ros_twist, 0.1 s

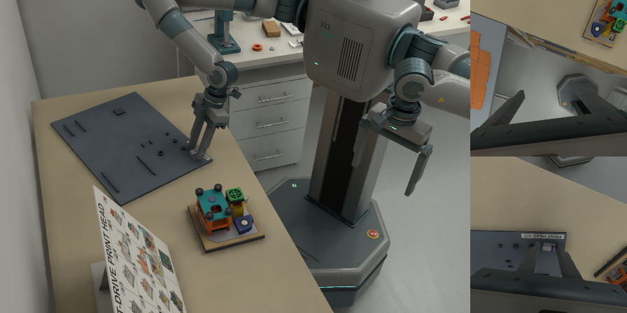R 518 -206 31, 32 -10 -94, 29 96 0, 44. L 454 347 251, 0 0 -100, 0 -100 0, 128. Base. Camera 1342 647 1043, -58 -49 -66, -67 74 4

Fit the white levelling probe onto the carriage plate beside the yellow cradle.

right_twist: {linear: {x: 0.000, y: 0.003, z: 0.000}, angular: {x: 0.04, y: -0.01, z: 0.00}}
right_gripper: {position: 0.044}
left_twist: {linear: {x: 0.000, y: 0.000, z: 0.000}, angular: {x: 0.00, y: 0.00, z: 0.00}}
left_gripper: {position: 0.128}
cmd_vel: {linear: {x: 0.000, y: 0.000}, angular: {z: 0.00}}
